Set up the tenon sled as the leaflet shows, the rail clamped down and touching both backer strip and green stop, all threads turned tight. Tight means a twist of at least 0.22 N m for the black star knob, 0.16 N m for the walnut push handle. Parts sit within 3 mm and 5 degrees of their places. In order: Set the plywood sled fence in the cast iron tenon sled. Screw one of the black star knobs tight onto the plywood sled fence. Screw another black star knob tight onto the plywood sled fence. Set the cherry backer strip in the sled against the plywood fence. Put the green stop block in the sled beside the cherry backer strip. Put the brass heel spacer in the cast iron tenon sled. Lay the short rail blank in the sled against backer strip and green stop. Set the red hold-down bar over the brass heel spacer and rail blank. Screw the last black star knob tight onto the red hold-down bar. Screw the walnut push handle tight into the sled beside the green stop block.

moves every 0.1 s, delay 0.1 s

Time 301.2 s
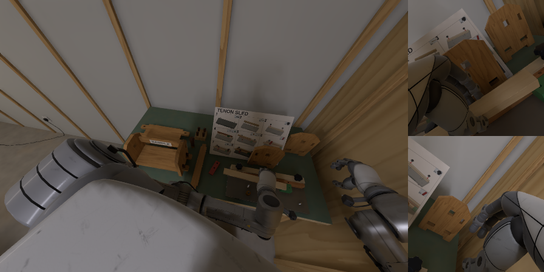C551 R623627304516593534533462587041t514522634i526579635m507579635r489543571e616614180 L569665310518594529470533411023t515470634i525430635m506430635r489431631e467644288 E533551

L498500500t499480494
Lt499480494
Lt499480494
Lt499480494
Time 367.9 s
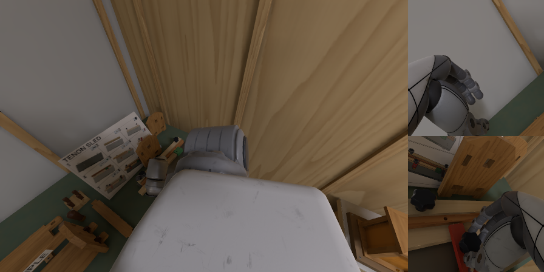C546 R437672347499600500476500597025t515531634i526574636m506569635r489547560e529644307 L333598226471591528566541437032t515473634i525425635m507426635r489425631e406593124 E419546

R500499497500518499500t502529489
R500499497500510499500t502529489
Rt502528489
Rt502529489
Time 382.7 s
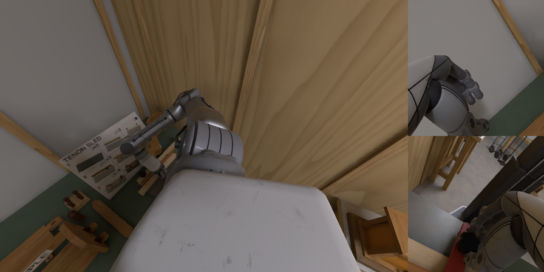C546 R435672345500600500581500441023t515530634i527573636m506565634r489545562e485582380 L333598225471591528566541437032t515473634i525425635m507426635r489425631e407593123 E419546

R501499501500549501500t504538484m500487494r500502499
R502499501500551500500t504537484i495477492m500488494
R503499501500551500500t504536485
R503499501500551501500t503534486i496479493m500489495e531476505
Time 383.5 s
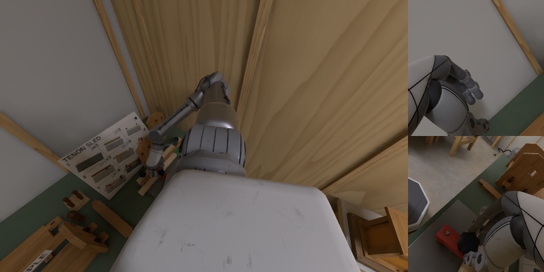C546 R434672347501600501449502414023t515530634i526573636m506565634r489547560e510564384 L333597225471591528566541437032t515473634i525425635m507426635r489425631e407593123 E419546

R504500496499535501500t503532488e545525489
R504500495499533501500t503533487e559550478
R505500495500539501500t504534487i497481494m500488494e571577459
R505499495501547501500t504535487e571594438
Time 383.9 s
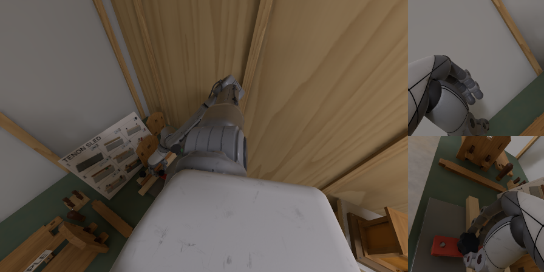C546 R434672347501600500413501450023t515529634i526572636m506564634r489547560e532582375 L333598225471591528566541437032t515473634i525425635m507426635r489425631e407593122 E419546

R506499496501551501500t504535487m500488494e555597423
R505499495500550501500t504535486e532589418
R504499494500546500500t504534487e511575423
R503499494500543500500t503533487e496562429
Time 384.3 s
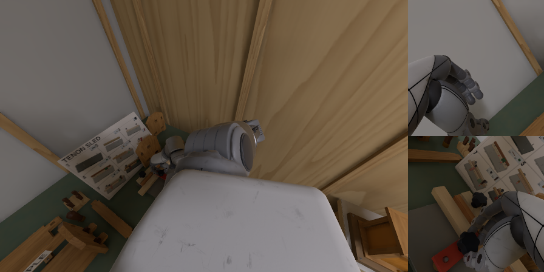C546 R435672348500600500401500511023t515530634i526573636m506565634r489547560e547609352 L333597225471591528566541437032t515473634i525425635m507426635r489425631e406593122 E419546

R503499494501538500500t503532487
R502499493501535500500t503532488
R501499493500531500500t503532488
R501499494500528500500t503532487
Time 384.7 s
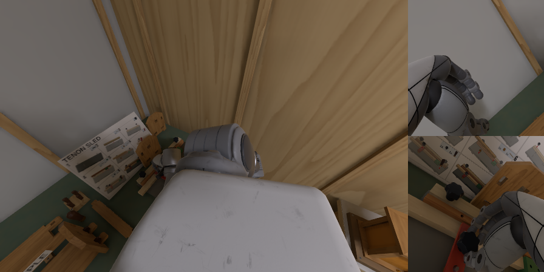C546 R436672347500600500422500563023t515530634i527574636m507566634r489547560e544631326 L333598225471591528566541437032t515473634i525425635m507426635r489425631e406593123 E419546

R500499494500524499500t503532487
R500499494500519499500t503532487e478516478
R500499494500512500500t504533487i496479493m499485493e486509489
Rt504533487e492505495
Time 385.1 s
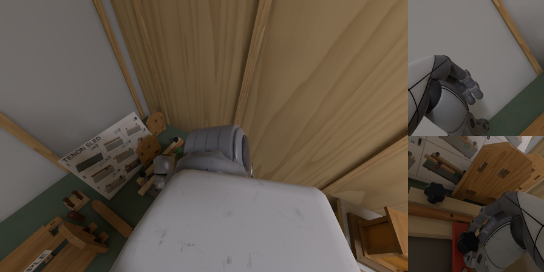C546 R437672347500600500450500586023t515531634i527574636m507566635r489547560e535640312 L333598225471591528566541437032t515473634i525425635m507426635r489425631e406593123 E419546

R499499495t504533487
Rt504533487i495478493
Rt503526490i496482494m499488494
Rt501510497i498493498m500495498
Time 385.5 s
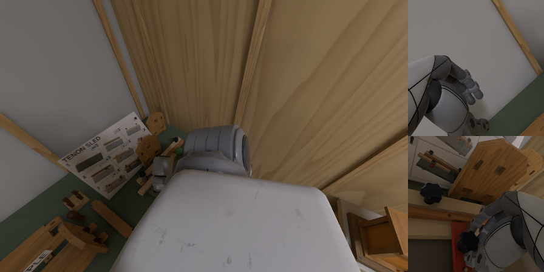C546 R437672347500600501451500587023t515531634i527574636m507566634r489547560e535640312 L333597225470591528566541437032t515473634i525425635m507426635r489425631e406593123 E419546

Rt500499500i501500500m500501500
Ri501500500
Rt500499500i501500500m500501500
Rt500499500i500500499
Rt500498500i500501500m501501500
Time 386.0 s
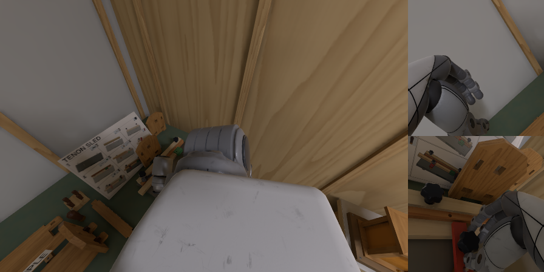C546 R437672347500600500452500588028t515529634i528577636m507569635r489547560e535641312 L333597225471591528566541437032t515473634i525425635m507426635r489425631e406593123 E419546

Rt499494500i499504500m501507500r500499503
Rt499492500i498507500m501512500r500499505
Ri498505499m500513499r500499506
Ri498501499m500507500r500499506
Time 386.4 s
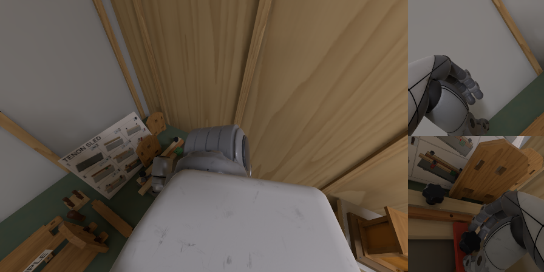C546 R437672346500600500452500588041t514523634i527582636m508578635r489546564e534641312 L333597226471591528566541437032t515473634i525425635m507426635r489425631e406593124 E419546

Ri499498499m499501500r500498505
Ri500498500m499498500r500498504
Rm500498500
Rr500499502
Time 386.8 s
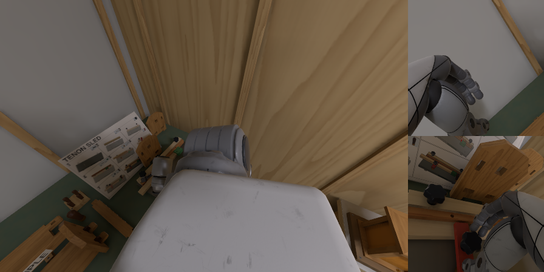C546 R436672346500600500452500588045t514521634i526581635m507582635r489544570e534641312 L333597225471591528566541437032t515473634i525425635m507426635r489425631e406593124 E419546

hold
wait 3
R501500501
hold
hold
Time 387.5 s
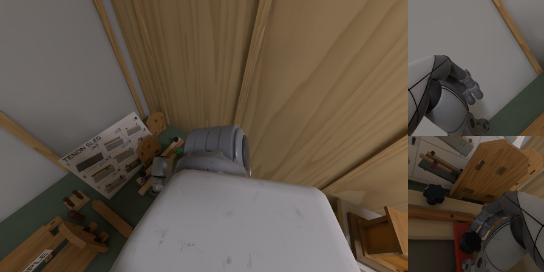C546 R436672347500600500452500588044t514521634i526581635m507581635r489543572e534641312 L333597225471591528566541437032t515473634i525425635m507426635r489425631e406593124 E419546

hold
R501499500500496500500
R501499500500492500500
R501499500500490500500
R501499501500490500500
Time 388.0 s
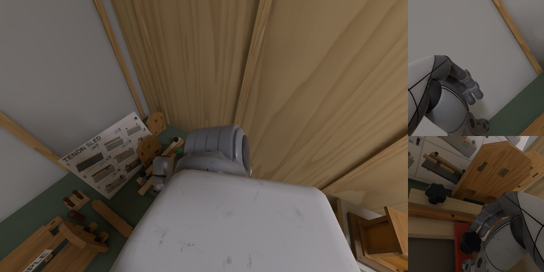C546 R437672347500600500445500584044t514521634i526581635m507581635r489543572e537639315 L333597226471591528566541437032t515473634i525425635m507426635r489425631e406593124 E419546

R501499501499491500500
R501499500499494500500i500499500m500499500
R501500500500497501500t501504500i500495500m500496500
Rt501507500i500492500m500492500
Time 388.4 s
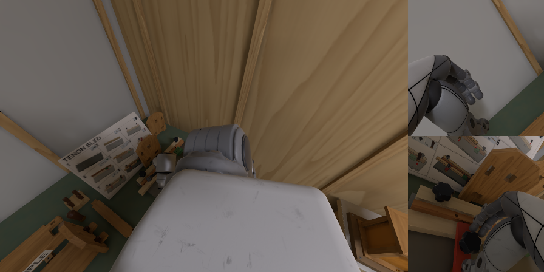C546 R436672347501600500436501577044t514521634i526580635m507581635r489543572e539637318 L333597225471591528566541437032t515473634i525425635m507426635r489425631e406593124 E419546

Rt502510500i500490500m500490500
Rt501510500i500495500m500489500
Rt501508501i499501500m500499501
Rt500507498i498493498m499497498r500500499
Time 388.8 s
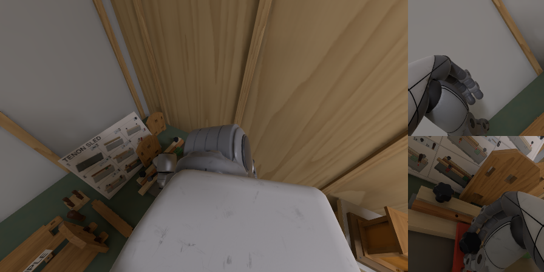C546 R436672347500600500436500577028t515529634i527575636m507572636r489543572e540637318 L333597225471591528566541437032t515473634i525425635m507426635r489425631e406593124 E419546

Rt502523492i498485496m499490495r500500497
R501500499t504535484i497477493m499481491
Rt504535484i497477492r500500497
Rt504537484i496474492m499481492r500500497
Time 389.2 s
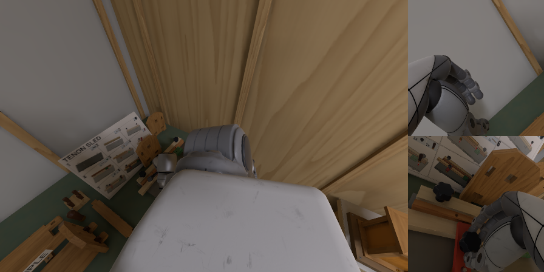C546 R436672347500600500436500577025t516532633i526575635m507570634r489543568e540637318 L333597225471591528566541437032t515473634i525425635m507426635r489425631e406593123 E419546

Rt504537484r500500497
Rt504537484r500500497
Rt504537484m500483493r500501497
Rt504538483r500501497
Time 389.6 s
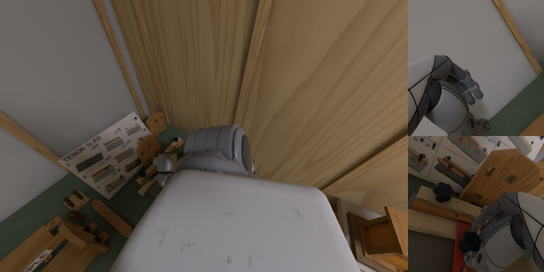C546 R436672347500600500436500577024t515531634i525574636m506569634r489543565e540637318 L333597225471591528566541437032t515473634i525425635m507426635r489425631e406593123 E419546

R501499499500502499500t503538483r500501497
R501499498500510499500t503537483
R502499498500518500500t503537483r500501498
R502499498500521500500t503538483
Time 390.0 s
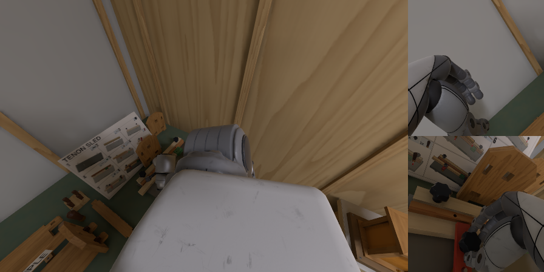C546 R437672347500600500446500584024t515531634i527574636m506569635r489545562e536640313 L333597225471591528566541437032t515473634i525425635m507426635r489425631e406593123 E419546

R501499497500520500500t503537483r500502499
R501499498500517499500t503537483e480510484
R501499498500513499500t503537483
R501499498500508500500t503537483
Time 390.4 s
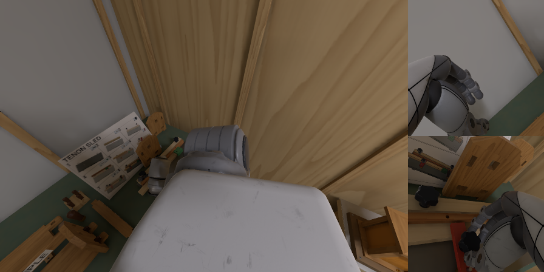C546 R437672346500600500466500594024t515531633i527574636m506569635r489546561e530644307 L333598225471591528566541437032t515473634i525425635m507426635r489425631e406593123 E419546

Rt502537483
Rt502537483
Rt502537483
Rt501529489i496481494m500488495
Rt500510498i499493499m500496499
Rt500499500i500501500m499500500
Rm499500500
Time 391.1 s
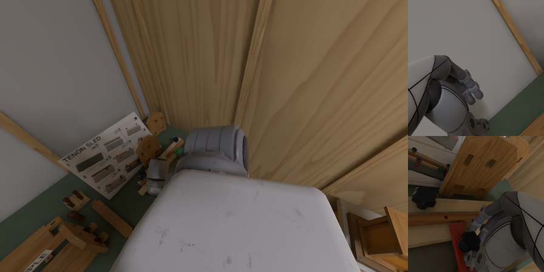C546 R437672346500600500468500595026t515530634i528575636m506570635r489547561e529644306 L333598225471591528566541437032t515473634i525425635m507426635r489425631e406593123 E419546

Rt500499500i499501500m500500499
Rm501500500
Rt500498499i499502499m501502499
Rt499493500i499505499m500506500r500499503
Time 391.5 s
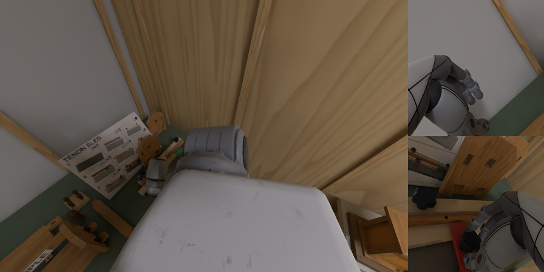C546 R437672346500600500469500595030t515529634i528578636m506573635r489547561e529644306 L333598225471591528566541437032t515473634i525425635m507426635r489425631e406593124 E419546

Rt499492500i498507499m500510500r500498506
Ri498505499r500497507
Ri499500500m501503500r500498507
Ri500497500
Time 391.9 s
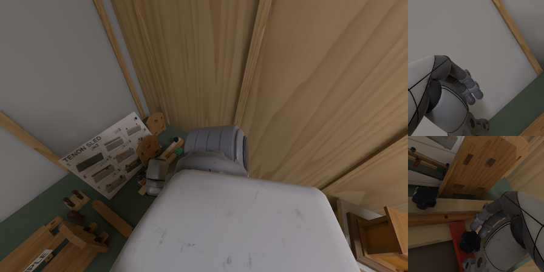C546 R437672346500600500469500595045t514521634i526584635m506582635r489543568e529644306 L333598225471591528566541437032t515473634i525425635m507426635r489425631e406593124 E419546

Rr500500503
Rm500499500
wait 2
R501493500
R500486500
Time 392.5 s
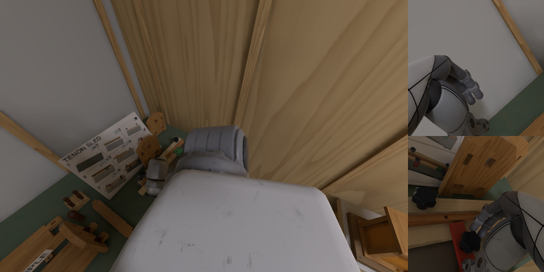C546 R437672346500600500469500595043t514521634i526581635m507581635r489543571e529644306 L333598225471591528566541437032t515473634i525425635m507426635r489425631e406593124 E419546

R495475497501498500500
R488469492503495500500m500501500
R474473483506488501500e478503514
R460482475509482502500e475502516
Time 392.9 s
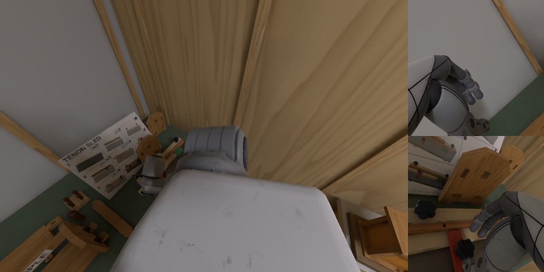C546 R433661344499600503464497593044t514521634i526581635m507581635r489543571e522645309 L333598225470591528566541437032t515473634i525425635m507426635r489425631e406593124 E419546

R451489470511479502500e471502515
R448493468511478502500t500499500e468501513
R447495466512477501500e464501513
R448495467512477500500e461500513
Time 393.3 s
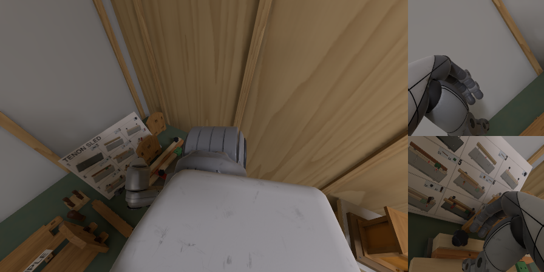C546 R412657332494598519438482576044t514521634i526581635m507581635r489543571e509646315 L333598225471591528566541437032t515473634i525425635m507426635r489425631e406593124 E419546

R448495467512477499500e457498513
R447494467512477498500i500501500e455495511
R450495469511479497500e455494509
R455495473509480496500e457493508
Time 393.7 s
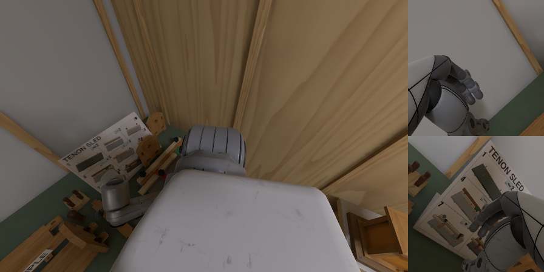C546 R389655319489593534417473548045t514520634i526581635m507581635r489543571e490644319 L333598225470591528566541437032t515473634i525425635m507426635r489425631e407593124 E419546

R463496480505483496500e464492508
R472496487501486496500
R482497492499490497500
R490498496498494498500
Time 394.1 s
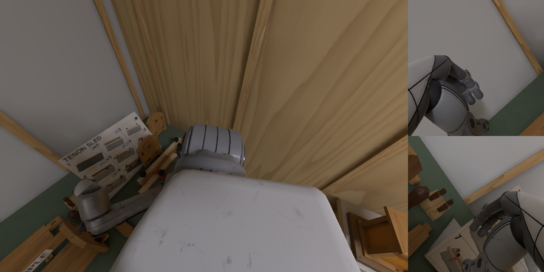C546 R375653312487591539407475528045t514520634i526582635m507581635r489543571e480642322 L333598225471591528566541437032t515473634i525425635m507426635r489425631e407593124 E419546

R491498497498494498500
R487498495498492496500t500499500m500501500
R480498492496486493500
R474499488493480491500
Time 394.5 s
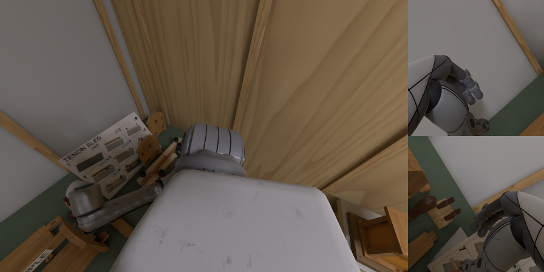C546 R368653309488593535403482516046t514520634i526582635m507582635r489543571e472639325 L333598225470591528566541437032t515473634i525425635m507426635r489425631e407593124 E419546

R471502484490473489500
R471503482488468488500
R471503481487466489500
R471504481486466490500
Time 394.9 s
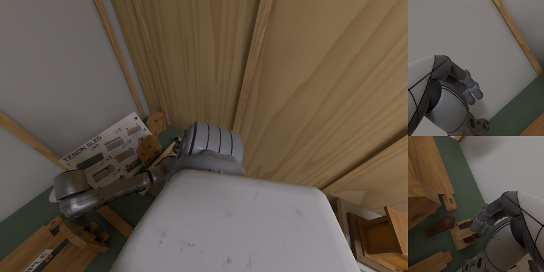C546 R356655301494598518403499477046t514520634i526582635m507582635r489543571e459629333 L333598225471591528566541437032t515473634i525425635m507426635r489425631e407593124 E419546

R475507484487471493500
R482510488490478496500
R491512493493488498500
R497511498496495500500
